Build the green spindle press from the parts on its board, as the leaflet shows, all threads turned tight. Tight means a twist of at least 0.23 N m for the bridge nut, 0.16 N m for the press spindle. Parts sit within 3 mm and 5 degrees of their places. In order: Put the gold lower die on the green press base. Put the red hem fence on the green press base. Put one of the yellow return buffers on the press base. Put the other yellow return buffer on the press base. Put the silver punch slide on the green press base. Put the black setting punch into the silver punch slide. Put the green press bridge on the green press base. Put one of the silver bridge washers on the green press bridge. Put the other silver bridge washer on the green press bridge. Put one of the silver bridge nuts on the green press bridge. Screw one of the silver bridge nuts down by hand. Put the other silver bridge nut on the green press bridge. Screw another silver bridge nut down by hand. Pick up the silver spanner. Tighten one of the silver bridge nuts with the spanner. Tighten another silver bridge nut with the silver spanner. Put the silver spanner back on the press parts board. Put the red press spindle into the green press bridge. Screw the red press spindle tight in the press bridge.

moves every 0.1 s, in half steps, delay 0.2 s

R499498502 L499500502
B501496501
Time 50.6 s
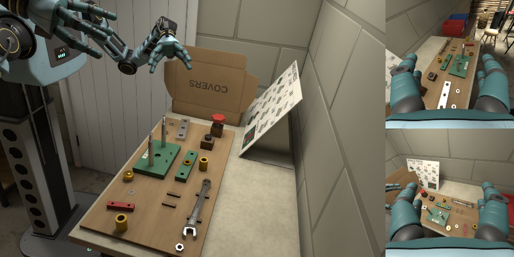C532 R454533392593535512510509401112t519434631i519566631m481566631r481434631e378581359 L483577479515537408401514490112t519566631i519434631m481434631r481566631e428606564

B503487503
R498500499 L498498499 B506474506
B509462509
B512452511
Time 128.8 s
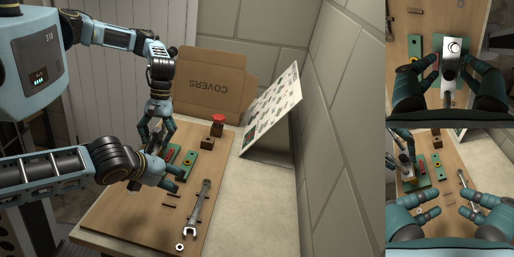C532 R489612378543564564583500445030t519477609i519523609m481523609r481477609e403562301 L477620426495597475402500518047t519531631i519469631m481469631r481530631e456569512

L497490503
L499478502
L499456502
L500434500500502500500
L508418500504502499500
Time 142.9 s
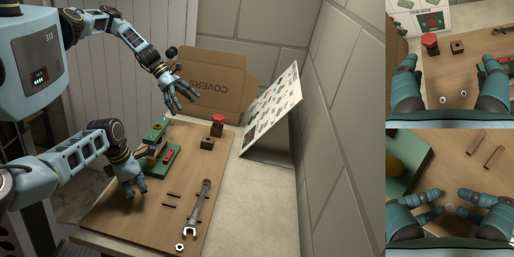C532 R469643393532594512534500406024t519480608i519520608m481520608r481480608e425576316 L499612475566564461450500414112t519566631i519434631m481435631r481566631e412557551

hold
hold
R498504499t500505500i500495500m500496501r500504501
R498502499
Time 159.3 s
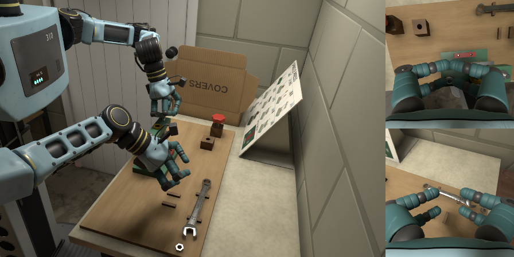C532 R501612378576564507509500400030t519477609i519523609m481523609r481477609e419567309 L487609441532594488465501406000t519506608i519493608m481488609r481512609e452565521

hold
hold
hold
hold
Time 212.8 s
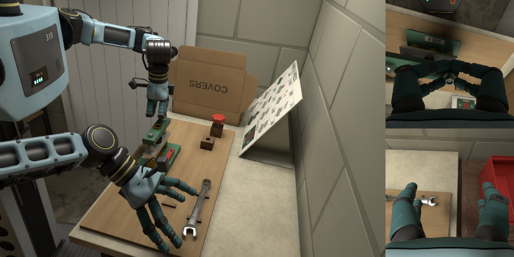C532 R498612344575565485480500402112t519434631i519566631m481566631r481434631e404554301 L476611443500600500506500600000t519506608i519493608m481485609r481515609e455568516

hold
Rt500512500i500488500m500488500r500512500 L501500510502548506500
L503498518504598514500
Rt500511500i500489500m500489500r500511500 L506498523509638518500
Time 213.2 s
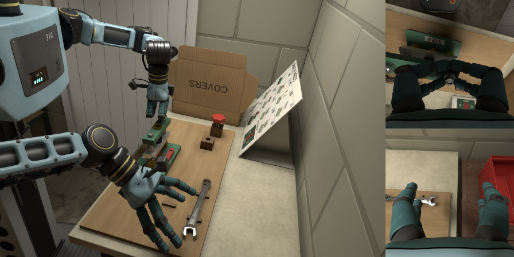C532 R498612344575565485480500402112t519434631i519566631m481566631r481434631e404554301 L477612443500600500507500600000t519506608i519493608m481485609r481514608e455568516

Rt500510499i500490499m500490499r500510499 L512498524513656519500e516462483
Rt500511500i500489500m500489500r500511500 L518498520516660514500e519454478
Rt500511500i500489500m500489500r500511500 L521496517515662511500e519438478
Rt500512500i500488500m500489500r500512500 L523498510514662505500e514452482
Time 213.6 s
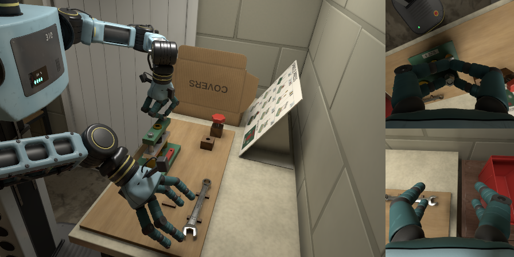C532 R498612344575565485480500402084t519450631i519551631m481551631r481449631e404555301 L478611447494600507569499572000t519506608i519493608m481486609r481514608e456566515

Rt500511500i500489500m500489500r500511500 L524498506509664502500e505464497
Rt500511500i500489500m500489500r500511500 L525500500504664501500e501480502
Rt500511500i500488500m500489500r500512500 L525500493502664499500e498484507
Rt500505500i500489500m500489500r500511500 L522500488502662499500
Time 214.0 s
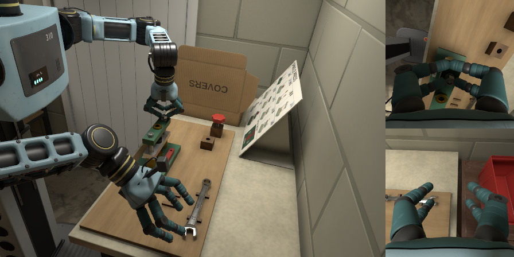C532 R498612344575565485480500402057t519465631i519538631m481539631r481462631e404555301 L482611448502599516600499494000t519506608i519493608m481485608r481515608e458558512

Rt500505500i500495500m500495500r500505500 L518500483501662498500
Rt500501500 L513500478499664498500
Rt500506499i500494499m500494499r500506499 L510500475499664498500
Rt500501500i500499500m500498500r500501500 L504500474499664498500
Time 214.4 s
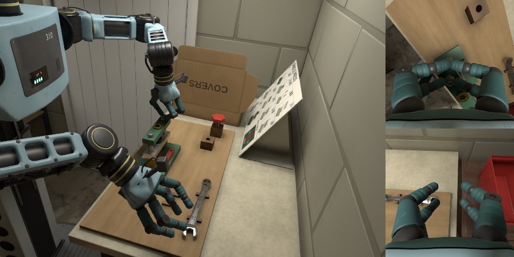C532 R498612344575565485480500402039t519473631i519528631m481529632r481472631e404554301 L486611446514599510559500419000t519506608i519493608m481485608r481515608e457556514

Ri500499500m500498500r500502500 L497500474499664498500
Rt500499500 L492500475499662498500
L486500477499662498500
L480500480499662498500
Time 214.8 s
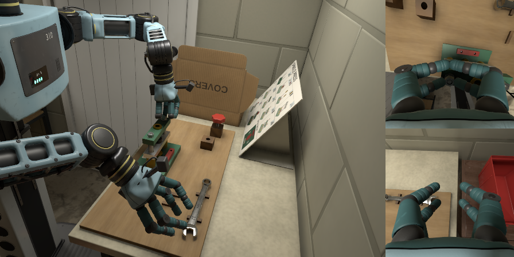C532 R498612344575565485480500402035t519475631i519526631m481526631r481474631e404554301 L487611442516599495476500403000t519506608i519493608m481485609r481515608e456555517

L475500484499664498500
L472500489498664501500
L470500495498664501500
L469500502498664501500
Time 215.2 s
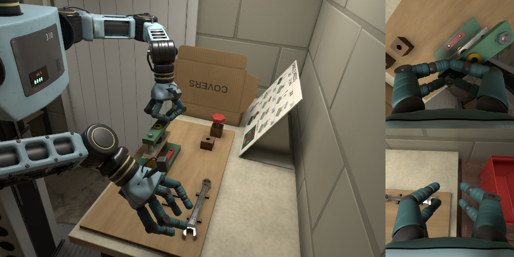C532 R498612344575565485480500402035t519475631i519526631m481526631r481475631e404554301 L484611438507599485410500456000t519506608i519493608m481485609r481515608e455556519

L470500506499656498500
L479500506500614500500
L487500505500566500500
hold
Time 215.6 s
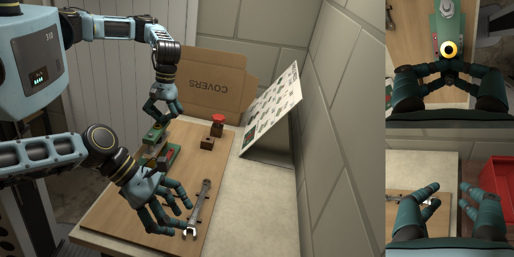C532 R498612344575565485480500402035t519475631i519526631m481526631r481475631e404554301 L479611438493598484408500540000t519506608i519493608m481485609r481515608e455557518

L496500501500510500500
hold
hold
hold
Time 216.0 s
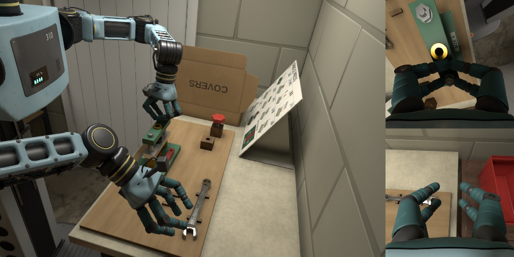C532 R498612344575565485480500402035t519475631i519526631m481526631r481475631e404554301 L478611438490598486418500557000t519506608i519493608m481485609r481515608e456557517

hold
hold
hold
R499498502
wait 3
L496500501500498500500
L498500501500496500500t500503500i500497500m500501500r500500499
Lt500509501i500491501m500497500r500503500
R496498501 L500500500500488500500t500510500i500487501m500495500r500506501
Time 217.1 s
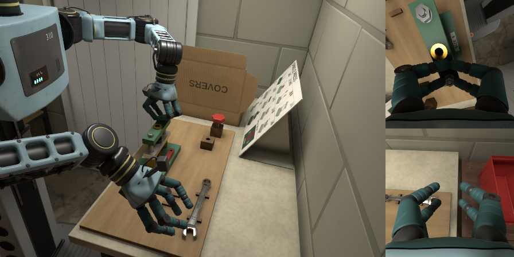C532 R498612344575565485480500402035t519475631i519526631m481526631r481475631e404554301 L478611438490598486418500557000t519506608i519493608m481485609r481515608e456557517

L506500498500448500500t500511500m500495500
L514498496500402500500t500507500
L520498497499366498500
L523498500498348499500e496494507
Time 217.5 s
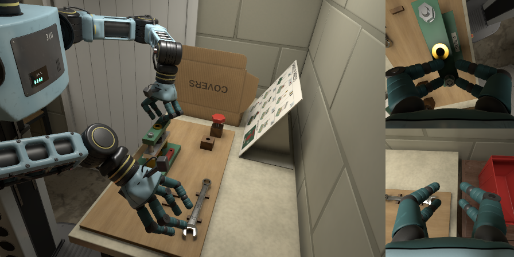C532 R498612344575565485480500402035t519475631i519526631m481526631r481475631e404554301 L479611438491598485413499550018t519517609i519482609m481481609r481519609e456558518

L524500506498342499500e497492505
L523498510498340499500e500494500
L520498515498340501500e503494495
L517498518500340500500
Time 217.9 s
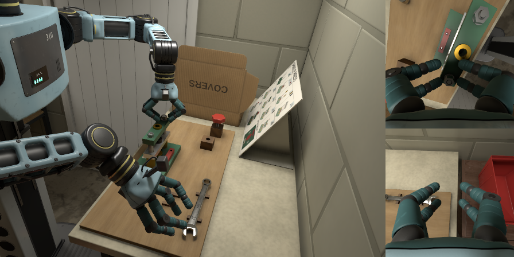C532 R498612344575565485480500402035t519475631i519526631m481526631r481475631e404554301 L483611438504599483403500478025t519521609i519480609m481480609r481520609e455557519

L512500524500340500500
L507500525499340498500
L501500527499338498500
L497498528499338498500
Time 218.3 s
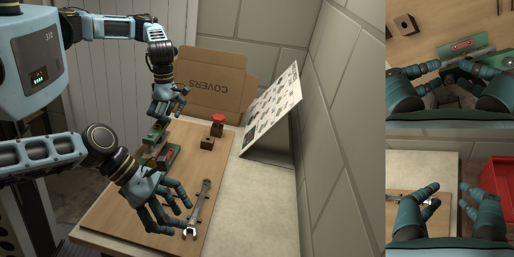C532 R498612344575565485480500402035t519475631i519526631m481526631r481475631e404554301 L486611440515599492453500412025t519521609i519480609m481480609r481520609e455556518

L491498527500338500500
L486500524500340500500e512504474
L481500522500340500500
L477500516500340500500
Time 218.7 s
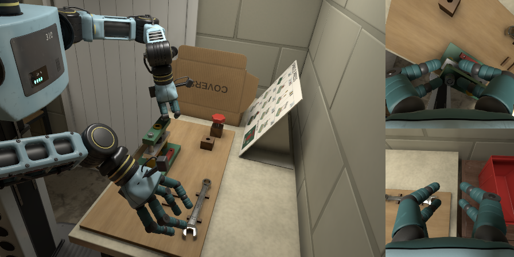C532 R498612344575565485480500402035t519475631i519526631m481526631r481475631e404554301 L486611445516599506537499407025t519521609i519480609m481480609r481520609e457557515

L474498511500338500500
L473498507501338502500
L474500503501338502500e504500491
L472500497501340502500e503490495
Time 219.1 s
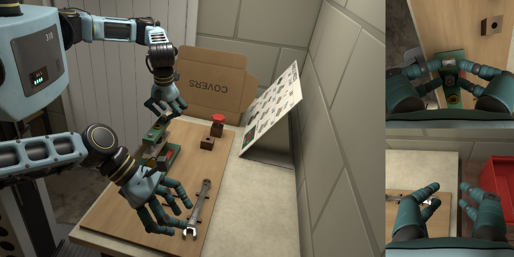C532 R498612344575565485480500402035t519475631i519526631m481526631r481475631e404555301 L483611448506599515595499468025t519521609i519479609m481480609r481520609e458558513

L475500490501340502500
L478498485501340502500
L481498482501340502500
L487498481500346500500
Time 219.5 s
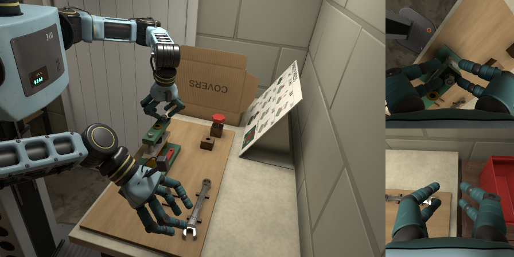C532 R498612344575565485480500402035t519475631i519526631m481526631r481475631e404554301 L479611447491599514586500551025t519521609i519479609m481480609r481520609e458558512

L490500486500386500500
hold
hold
hold
